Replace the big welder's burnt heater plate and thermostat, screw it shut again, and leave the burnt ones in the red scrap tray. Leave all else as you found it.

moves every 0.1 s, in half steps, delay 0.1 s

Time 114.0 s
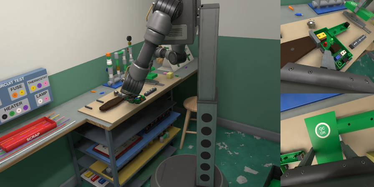C523 R499671740486598510562501578079e553618677 L467677654492562578599500510000e482608543

R545502619
R545508616
R542518610
R528548578
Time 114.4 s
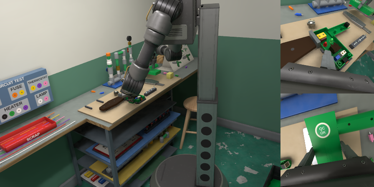C523 R507672762486598510563501578079e549616691 L467677654492562578599500510000e482608543

R516576545
R508582512
R503562503
R500536497
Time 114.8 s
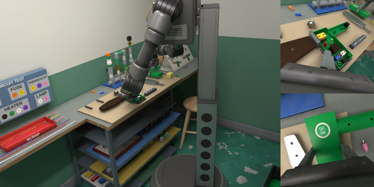C523 R511681773486599510563501578079e555613703 L467677654492563578599500510000e482608543

hold
hold
R496506499500500500500
hold
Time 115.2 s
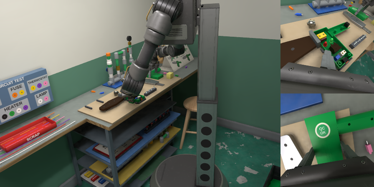C523 R512687773487599511563500578079e556613705 L467677653492562578599500510000e482608543

hold
hold
R499502501
hold
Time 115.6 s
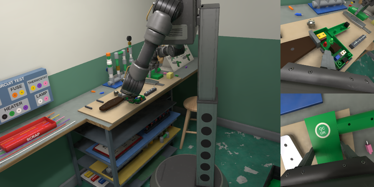C523 R512687773487599511563500578079e556613705 L467677654492562578599500510000e482608543

hold
hold
hold
R497502500500500500515
hold
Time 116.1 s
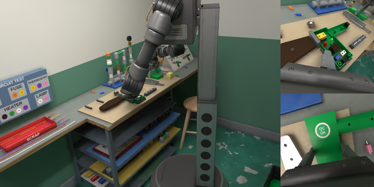C523 R512687773487599511563500578079e556613704 L467677654492562578599500510000e482608543

hold
hold
R497494500
R499466499
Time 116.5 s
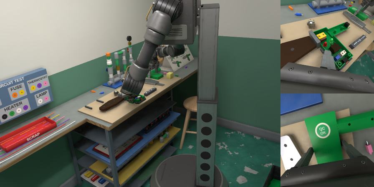C523 R512687773487599511563500578094e556613704 L467677654492562578599500510000e482608543

R496438493500500500460
R488422475500500500460
R480432448500500500460
R469456419499500499460
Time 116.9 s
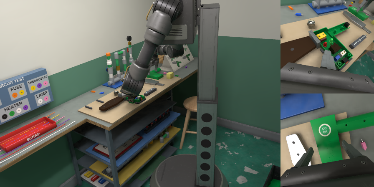C523 R511678772486598511563500578089e553614700 L467677654492563578599500510000e482608543

R461482398499500499473
R456498386
R458504384
R456504386500498500500
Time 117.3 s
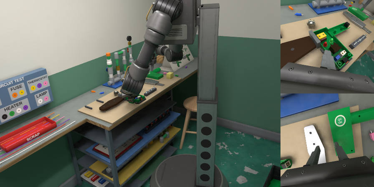C523 R505672754487599511563500577048e551617685 L467677654492562578599500510000e482608543

R456502386
R456502386
R456502386
R456502388
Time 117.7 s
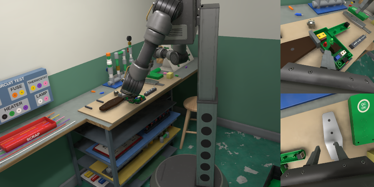C523 R497672733487598511563500578048e558619674 L467677654492562578599500510000e482608543

R455502387
R456502388
R455502390
R456502388
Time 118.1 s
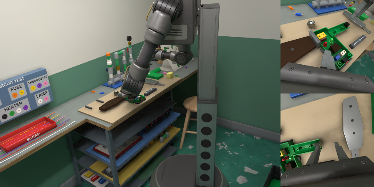C523 R490672714487598511563500578048e566619674 L467677654492562578599500510000e482608543

R456502388499498501500
R455502387
R456502388
R456500388
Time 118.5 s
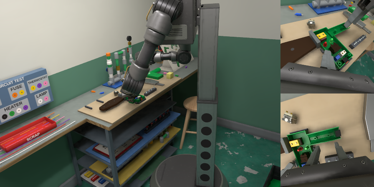C523 R482672690486598511562500578048e566618681 L467677654492562578599500510000e482608543

R458500393
R461500407
R469502428
R480500457
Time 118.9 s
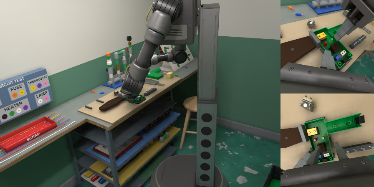C523 R474672670486598511562500578048e557618684 L467677654492562578599500510000e482608543

hold
hold
hold
R499502501
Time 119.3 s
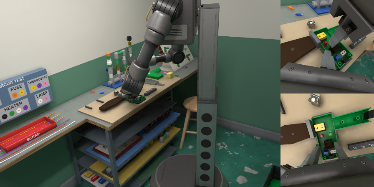C523 R472672664486598511562500578048e553618683 L467677654492562578599500510000e482608543

hold
R499508501
R499530501
R500554500501498499500
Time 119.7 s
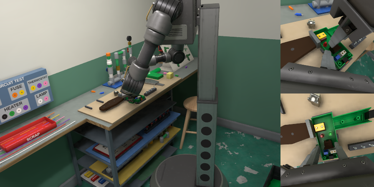C523 R472672664486598510562501578048e553618683 L467677654492562578599500510000e482608543

R500566500
R499560501
R497538503
hold
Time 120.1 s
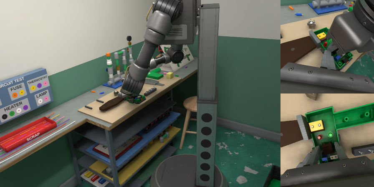C523 R472684665486598511561500579047e551617686 L467677653492563578599500511000e482608543

hold
R499500499500500500460
R499500499500500500460
R497502500500500500460
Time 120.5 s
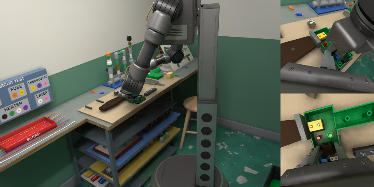C523 R472684664486598511561500579047e551617686 L467677653492563578599500511000e482608543

hold
R499502501499500499467
hold
hold
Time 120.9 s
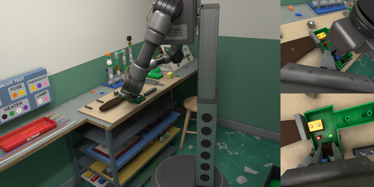C523 R472684664486598511561500579030e551617686 L467677654492562578599500510000e482608543

hold
R499492501
R497484500
R497478500
R499478499
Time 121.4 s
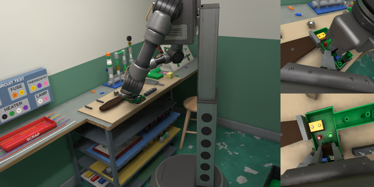C523 R472682664486599510561500579030e552617685 L467677654492562578599500510000e482608543

R499478501
R499480501
R499486501
hold
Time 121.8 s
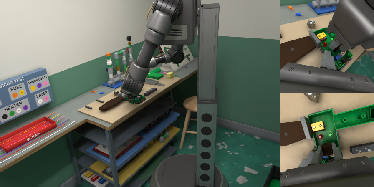C523 R472678664486599510561500579030e552618684 L467677654492562578599500510000e482608543

hold
hold
R496470502
R489444503500502500500
R457444511500512500500
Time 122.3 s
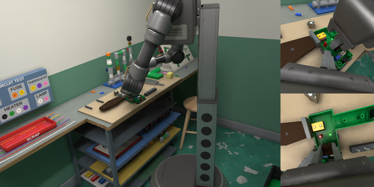C523 R472678664487599510561500579030e553618684 L467677654492562578599500510000e482608543

R423470524500522500500
R395490534500528500500
R388498535500528500500
R387502534500528500500
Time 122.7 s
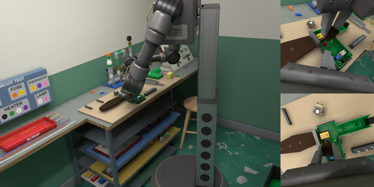C523 R461669668488599512570500572030e542617681 L467677654492562578599500510000e482608543

R391504532500528500500
R396514532500528500500
R406528530501526501500e400454499
R436556522501518501500
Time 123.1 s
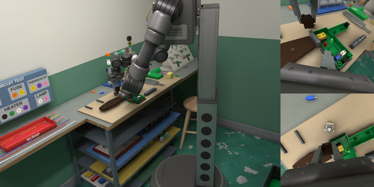C523 R440670674491599514582500558030e522610679 L467677654492562578599500510000e482608543

R468574511
R493574502
R500556500
R501532499
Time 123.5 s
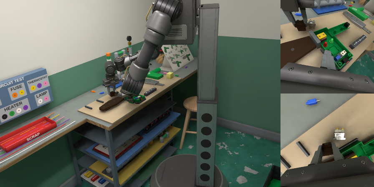C523 R432681677492598515586500551030e510604678 L467677654492562578599500510000e482608543

R499514501
hold
hold
hold
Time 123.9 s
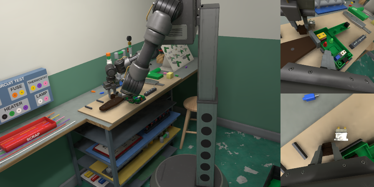C523 R432685676491598515586500551030e509603677 L467677654492562578599500510000e482608543

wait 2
R501502501
hold
R500504503
hold
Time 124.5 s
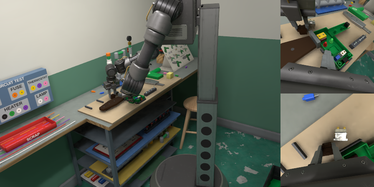C523 R432685676491598515586500551030e509604678 L467677654492562578599500510000e482608543

hold
hold
R499504501500500500514
hold
hold
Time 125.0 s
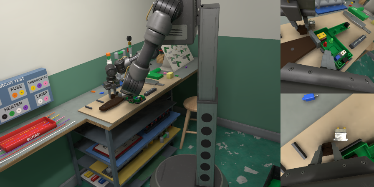C523 R432685676491598515586500551030e509604677 L467677654492562578599500510000e482608543

hold
hold
R499500501
R499484501
R499458501
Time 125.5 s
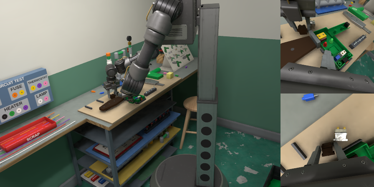C523 R432685677491598515586500551044e509604677 L467677654492562578599500510000e482608543

R507436496500494500481
R524430486500486500500
R546446474501474501500
R568470462503462500500
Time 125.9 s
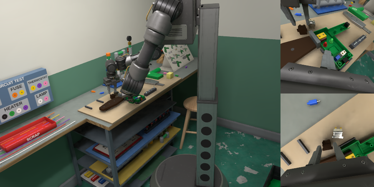C523 R434675676490598515584500554031e515607679 L467677654492562578599500510000e482608543

R579498453504456501500
R579514453503456503500
R560528465501466501500
R532542483
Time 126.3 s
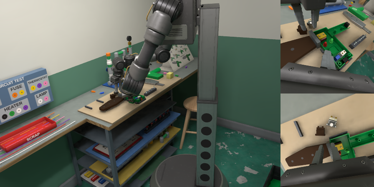C523 R447672668485598514568500573025e530613681 L467677654492562578599500510000e482608543

R507542496
hold
R497508500500500500475
hold
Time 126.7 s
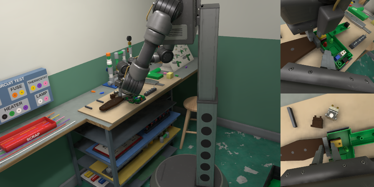C523 R451679666484598513562500579025e533614682 L467677654492562578599500510000e482608543

hold
hold
hold
hold
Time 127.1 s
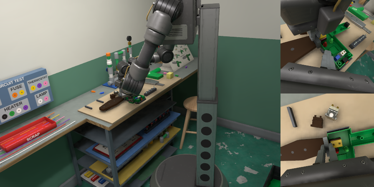C523 R452678666484598513562500579013e533614683 L467677654492562578599500510000e482608543

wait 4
R497500500
hold
hold
R497484500
R497466500
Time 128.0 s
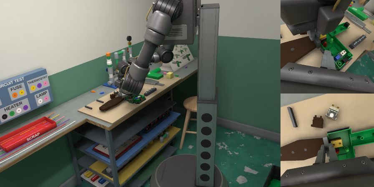C523 R452678665484598513562500579013e533614682 L467677654492562578599500510000e482608543

R499456501
R502456504
R510448515
R522440529
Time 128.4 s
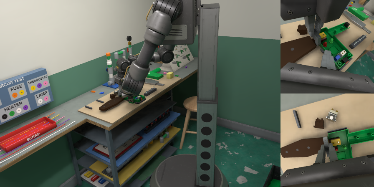C523 R452671666484598513562500579013e534615682 L467677654492562578599500510000e482608543

R547456555
R568480580
R584500595
R586504599
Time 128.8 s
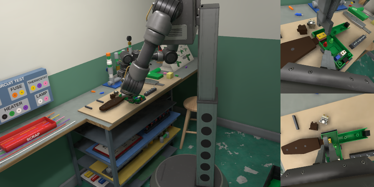C523 R459663674484598513562500579013e544617682 L467677654492562578599500510000e482608543

R586504596500502500500
R584504597e577504467
R584502597e565502454
R583502596e549500444
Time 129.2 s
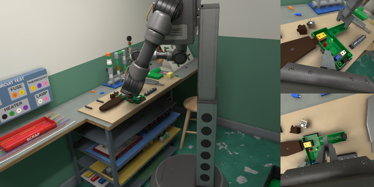C523 R476663692483598512562501578013e561618680 L467677654492562578599500510000e482608543

R583506596e536500443
R578518589
R558550567501502499500
R533580538
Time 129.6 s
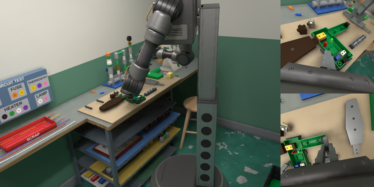C523 R490663708483598512562501578013e568618668 L467677654492562578599500510000e482608543

R512586517
R504568507
R497536500
hold
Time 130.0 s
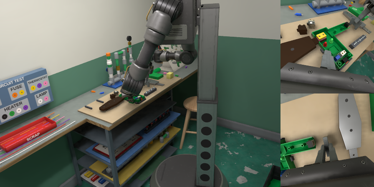C523 R496678715484598513563500578013e574618675 L467677654492563578599500510000e482608543

hold
hold
hold
R499502501499500499512
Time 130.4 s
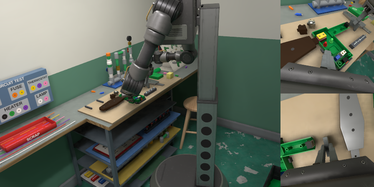C523 R496679715484598513563500578013e575618676 L467677654492562578599500510000e482608543

hold
hold
hold
R496484502500500500523
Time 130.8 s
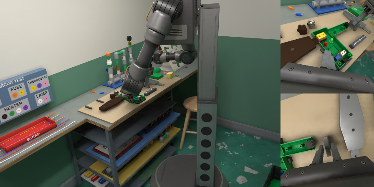C523 R496679715484598513563500578025e574618676 L467677654492562578599500510000e482608543

R494454500
R479444481499500499500
R453462451496500496500
R428488425494498492500
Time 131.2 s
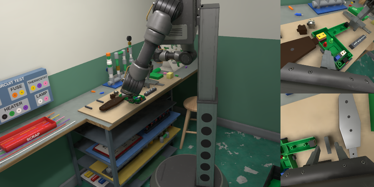C523 R495673714484598513563500578048e572618672 L467677654492563578599500510000e482608543

R419502417491498489500
R418504418491498489500
R419502417493500490500
R419502414493500490500
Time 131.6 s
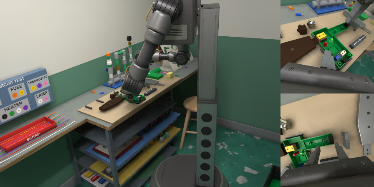C523 R483671701489599509562500578048e561619675 L467677654492562578599500510000e482608543

R422502414493500490500
R418502412490498490500
R418500415491498492500
R428514428493498493500
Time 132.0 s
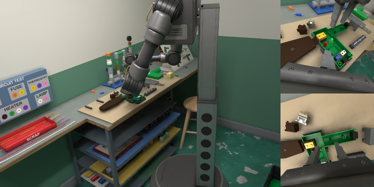C523 R467672683496600504562500578048e546618675 L467677654492562578599500510000e482608543

R451536449496500493500
R472556471
R488562489
R497550500
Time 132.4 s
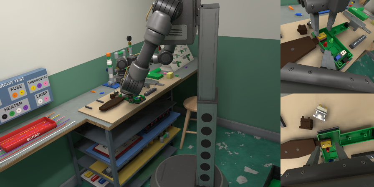C523 R457677672501600500562500579048e533615673 L467677654492562578599500510000e482608543

R500528503
R499510501499500501460
R500502500500500500460
R499500499500500500460
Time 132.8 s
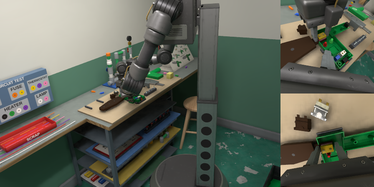C523 R456684672500600500562500579045e532615674 L467677654492562578599500510000e482608543

R499500501500500500490
R499500501500500500490
R499500501500500500490
hold
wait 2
